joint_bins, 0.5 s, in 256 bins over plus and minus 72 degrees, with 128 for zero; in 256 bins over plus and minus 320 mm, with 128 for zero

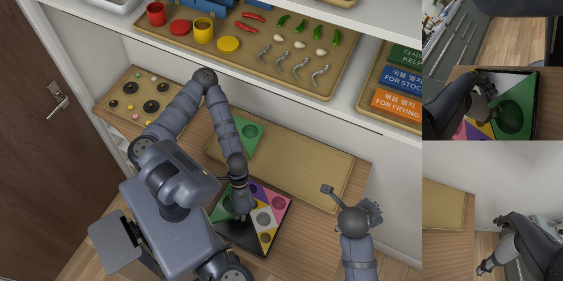R joints 84 65 -62 124 -110 90 -125, 492 -261 1077, 0 0 -100, 100 0 0, 96, tips 15 -12 123, 21 106 124, 4 106 125, -13 107 122, -28 104 102. L joints 95 28 -112 134 83 -42 -5, 260 3 887, 2 10 -99, 33 94 11, 27, tips 16 -26 124, 24 -67 125, 7 -67 125, -10 -40 66, -21 -39 59. Torso joints 668. Base. Camera 0 -294 2043, 26 44 -86, 84 -55 -3

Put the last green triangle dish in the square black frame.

128 128 128 128 128 128 128 255 128 128 128 128 128 128 128 128 128 128 128 128 128 128 128 124 151 144 104 185 87 21 71 128 128 128 128 128 128 128 128 128 128 128 128 128 128 128 128 128 128 128
